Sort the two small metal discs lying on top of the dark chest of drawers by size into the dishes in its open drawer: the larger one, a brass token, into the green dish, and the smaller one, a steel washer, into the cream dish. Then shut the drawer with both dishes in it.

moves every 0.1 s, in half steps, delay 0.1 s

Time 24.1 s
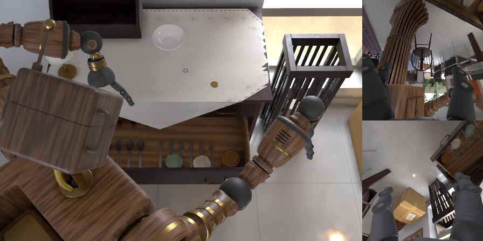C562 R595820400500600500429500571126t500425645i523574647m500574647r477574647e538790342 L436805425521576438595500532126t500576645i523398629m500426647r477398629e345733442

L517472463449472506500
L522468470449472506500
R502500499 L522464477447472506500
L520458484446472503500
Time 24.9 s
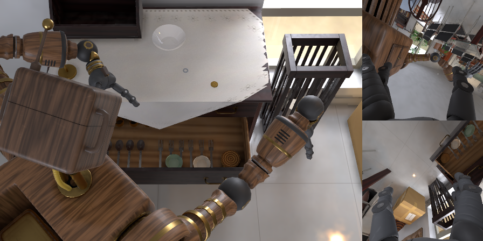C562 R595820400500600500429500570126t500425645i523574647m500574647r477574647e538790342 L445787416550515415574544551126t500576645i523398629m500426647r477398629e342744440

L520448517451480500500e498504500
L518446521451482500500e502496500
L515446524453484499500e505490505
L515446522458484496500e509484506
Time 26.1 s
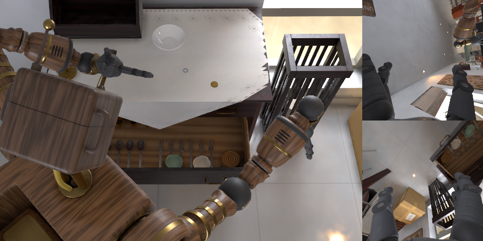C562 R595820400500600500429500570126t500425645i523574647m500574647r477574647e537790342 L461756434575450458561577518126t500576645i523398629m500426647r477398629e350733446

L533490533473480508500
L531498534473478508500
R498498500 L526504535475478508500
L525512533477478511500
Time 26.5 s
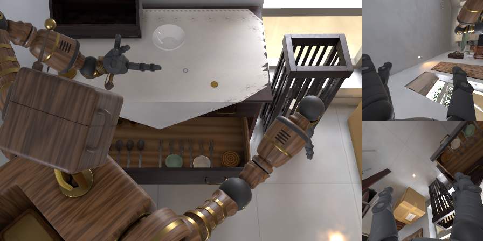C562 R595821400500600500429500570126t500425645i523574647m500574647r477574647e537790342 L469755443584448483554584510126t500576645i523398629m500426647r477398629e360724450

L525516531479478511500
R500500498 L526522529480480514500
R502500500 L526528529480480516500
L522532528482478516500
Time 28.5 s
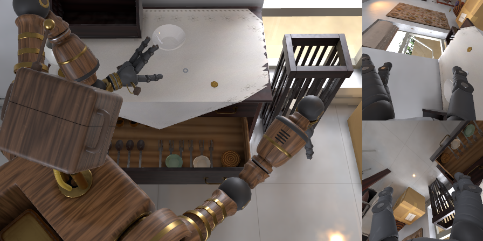C562 R595820400500600500429500570126t500425645i523574647m500574647r477574647e538790342 L476791462587503550502599489126t500576645i523398629m500426647r477398629e392714457

L495510497499496506500
L496508499499498504500
L498504501500498502500
L498500500
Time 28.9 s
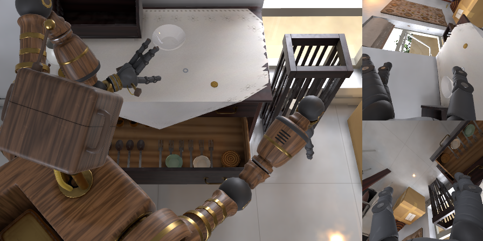C562 R595820400500600500429500570126t500425645i523574647m500574647r477574647e537790342 L475793463585506552500599489126t500576645i523398629m500426647r477398629e394713457

L499498498
R500500498
R500500498 L502500499
Lt500498500m500502500
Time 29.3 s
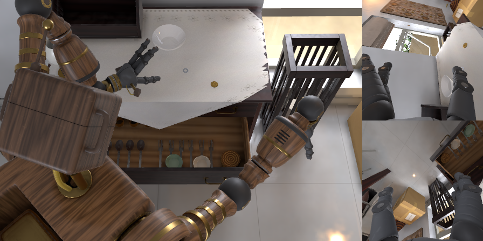C562 R595820400500600500429500570126t500425645i523574647m500574647r477574647e538790342 L475793462585506552500599489126t500576645i523398629m500426647r477398629e394713457

L498498500493502496500t500490500m500510500
L492496500486502490500t500488500m500512500
L483496502479504485500t500489500m500511500
L477496501474506481500t500492499m500511499
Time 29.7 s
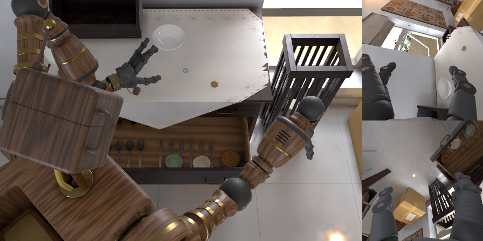C562 R595821400500600500429500571126t500425645i523574647m500574647r477574647e538790342 L475793462586506550504598481112t500566646i523398629m500436647r477398629e390714457

R498498501 L475494502472508479500t500493500m500511500
L477492501472510479500t500494500m500511500
L482492500476510480500t500493500m500512500
L484492498478510480500t500493499m500512500
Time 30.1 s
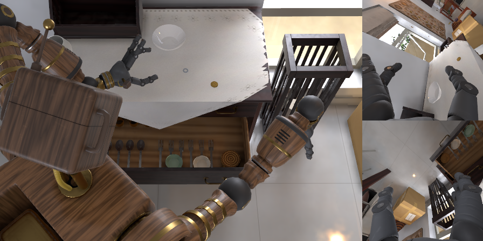C562 R595820400500600500429500570126t500425645i523574647m500574647r477574647e538790342 L470791463590502544517590461092t500559646i523398629m500449647r477398629e364725453

L488496499480510483500t500492499m500512500
L489498493482510483500t500492499m500512500
L491500496485510486500t500492500m500512500e450566459
R500500500 L495504503486508488500t500491500m500512500e458560461
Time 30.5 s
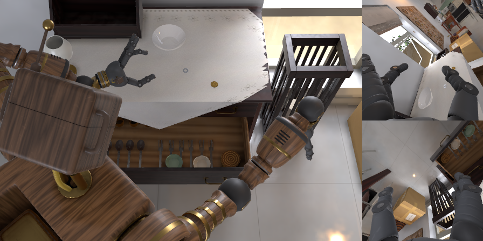C562 R594820399500600500429500571126t500425645i523574647m500574647r477574647e537790342 L467791461593496538525581446070t500551645i523398629m500463647r477398629e345742443

R501502502 L496510509486506490500t500490500m500512500e464564460
L500514510487506495500t500490500m500505500e462596443
L506518510488504497500t500489500m500505500e467624426
L508522510488502497500t500488500e486622433
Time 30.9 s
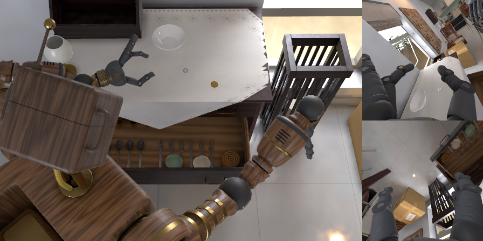C562 R595821400500600500429500570126t500425645i523574647m500574647r477574647e537790342 L467794464594495534527573437048t500539645i523398629m500474647r477398629e334766428

R499498496 L514526512488500499500t500488500
L520530517485500502500t500498500m500502500
L525534523484498504500t500495499i500501501m500511497r500501501
L527534523484498504500t500496500i500500499m500501500r500500499
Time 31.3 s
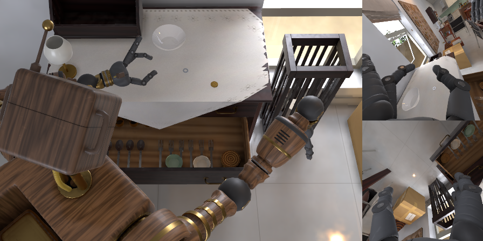C562 R595820400500600500429500570126t500425645i523574647m500574647r477574647e538790342 L471800468594499535527566430036t500531645i523398630m500478646r477398630e338790416

L531534526482496506500t500495499i500501500m500505499r500501500
L534536531480494507500t500490498i500502502m500509497r500502502
L539536532479490509500t500497500i500496496m500496501r500496496
L545536534477490509500i500496496r500496496
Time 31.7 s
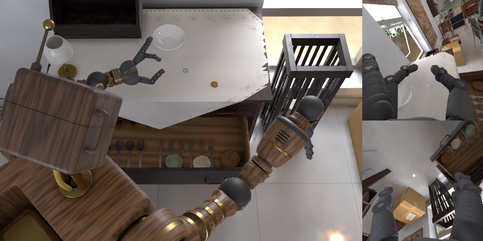C562 R595820400500600500429500570126t500425645i523574647m500574647r477574647e538790342 L478807473592507538527557423023t500525644i523402633m500485645r477402633e347804410

L552534533475490508500
L556532532473488510500i500496496r500496496
L558528531472488512500i500496496r500496496
L561522529470488511500i500496496r500496496
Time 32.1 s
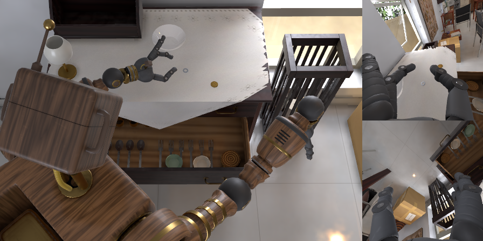C562 R595821400500600500429500570126t500425645i523574647m500574647r477574647e537790342 L490815481588521542531543415031t500525645i523401632m500477647r477401632e367819406

L566514526469486511500
L569508521469486511500
L572502516468486513500
L576494510466486514500i500496496r500496496
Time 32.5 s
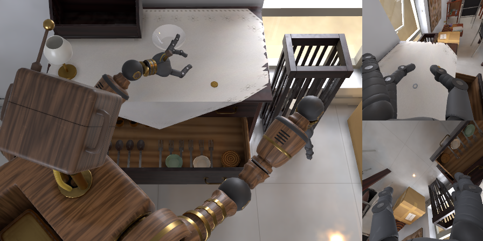C562 R595820400500600500429500570126t500425645i523574647m500574647r477574647e537790342 L504819486582538544537525410031t500525645i523402633m500477647r477402633e393825406

L573484504468486513500
L569476496470488513500
L560472492474490512500
L548472491479490511500i500496496r500496496
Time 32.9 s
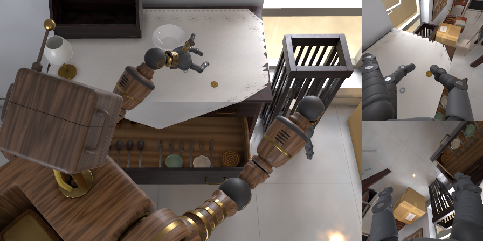C562 R595821400500600500429500570126t500425645i523574647m500574647r477574647e537790342 L521815487572557540545506411031t500525645i523402633m500477647r477402633e425820409

L535476490484492508500
L523480491488494505500
L512486495493496504500
Li500494494r500494494
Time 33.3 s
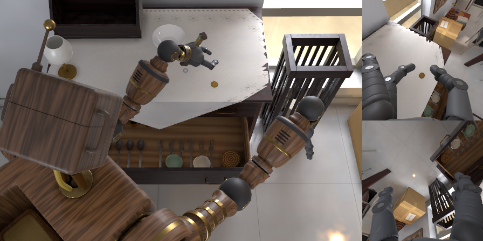C562 R595821400500600500429500570126t500425645i523574647m500574647r477574647e537790342 L527811485567564537549500413031t500525645i523402633m500477647r477402633e434816410

hold
Li500496496r500496496
Li500496496r500496496
hold
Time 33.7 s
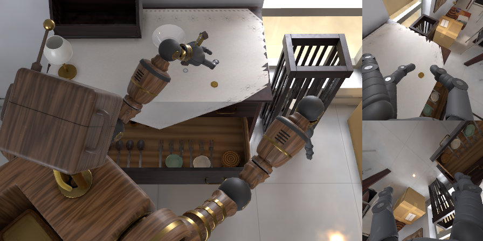C562 R595820400500600500429500570126t500425645i523574647m500574647r477574647e538790342 L527811485567565537549500413031t500525645i523401633m500477647r477401633e436815410

Li500496496r500496496
R500504500 L500504500
R500516500e500518500 L500516500e500516500
R498530500e500534500 L500530500e502532500
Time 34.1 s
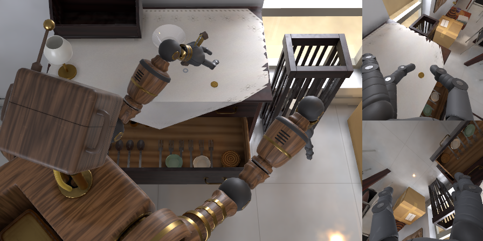C562 R595822400500600500429500570126t500425645i523574647m500574647r477574647e537791342 L527812485567564537549500413031t500525645i523402633m500477647r477402633e435817410

R498540500e500542500 L500540500i500496496r500496496e500542500
R500548500e499544498 L502546500e499542498
R500552500e499544498 L500550498e497544497
R500544498e500542500 L499544498e499542498
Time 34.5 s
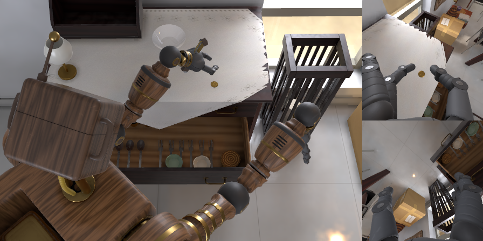C562 R595833400500600500429500570126t500425645i523574647m500574647r477574647e537801342 L527823485567565537549500413031t500525645i523402633m500477647r477402633e435826410

R500538498e500540500 L498540500i500494494r500494494e500540500
R498534500e500540500 L498536500e500538502
R498536500e500540500 L500536500e500540502
R500540500e500540500 L500538500i500496496r500496496e500540500
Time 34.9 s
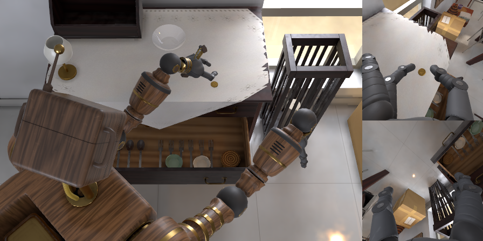C562 R595840400500600500429500570126t500425645i523574647m500574647r477574647e537808342 L527830485567564537549500413031t500525645i523401632m500477647r477401632e435833410

R500538500e500540500 L500538500e500540500
R500540500e500540500 L500540500e500540500
R500540500e500540500 L500540500e500540500
R498538500e500540500 L499538498e500540500
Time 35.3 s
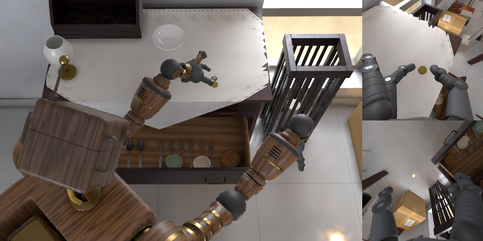C562 R595850400500600500429500570126t500425645i523574647m500574647r477574647e537819342 L527841485567564537549500413031t500525645i523402633m500477647r477402633e435844410

R498536500e500540500 L499536498i500496496r500496496e500540500
R500538500e500540500 L500538500e500540500
R500540500e500540500 L500538500e500540502
R500534500e502540500 L500534500e501538502
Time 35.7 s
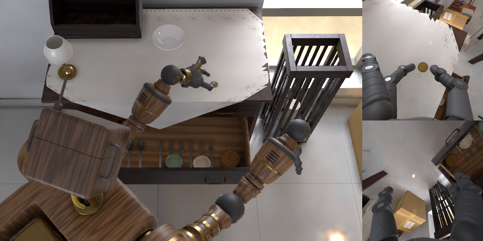C562 R595859400500600500429500570126t500425645i523574647m500574647r477574647e537827342 L527849485567564537549500413031t500525645i523402633m500477647r477402633e435853410

R500524498e502536500 L500524500i500496496r500496496e503536505
R499510498 L498510500
hold
L500500498
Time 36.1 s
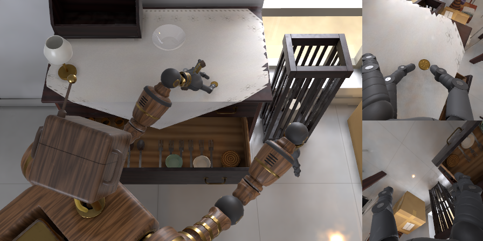C562 R595862400500600500429500570126t500425645i523574647m500574647r477574647e537832342 L527852485567564537549500413031t500525645i523402633m500477647r477402633e435857410

Li500496496r500496496
L502502499r500494494
hold
L500500500
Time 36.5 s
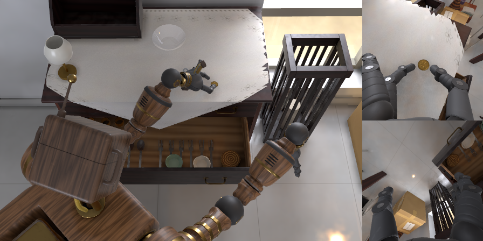C562 R595863400500600500429500571126t500425645i523574647m500574647r477574647e538832342 L528853485567564537549500413031t500525645i523402633m500477647r477402633e436857410

L501504502i500496496r500496496
L505506505
L507506506
L507506504
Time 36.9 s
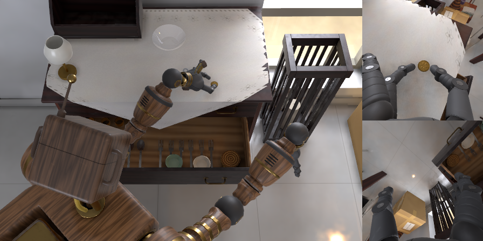C562 R595862400500600500429500571126t500425645i523574647m500574647r477574647e538832342 L528854486567564537549500413031t500525645i523403634m500477647r477401633e436857410

L508506502
L506506501i500496496r500496496
L504508501
L502510500
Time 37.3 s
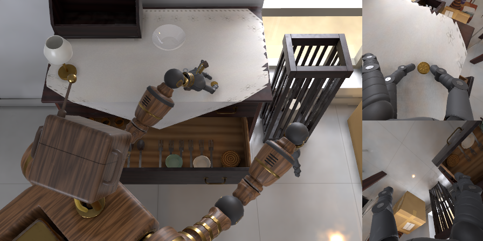C562 R595862400500600500429500570126t500425645i523574647m500574647r477574647e537832342 L530855486567565537549500413031t500525645i523403634m500477647r477402633e437856410

L500512500
L497512497r500495495
L499514498i500496497r500495495
R501500504 L500518502498500500500r500495495
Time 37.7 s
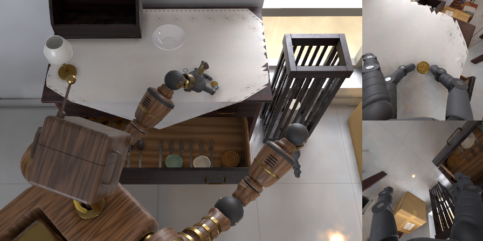C562 R595862399500600500429500571126t500425645i523574647m500574647r477574647e537832342 L530857486567564538548501413031t500525645i523403634m500477647r477400631e437857410

L500502502500500500500r500495495
L498498501496500499500i500496496
L500500502r500495495
Li500496497r500495495
